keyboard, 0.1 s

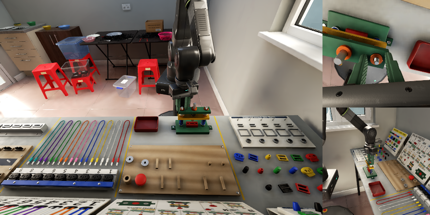R 76 419 492, 0 100 0, -95 0 -31, 29. Base. Camera 1318, -3 64 76, 100 5 0

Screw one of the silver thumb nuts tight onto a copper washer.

> a3 r13 s5 q1 z6
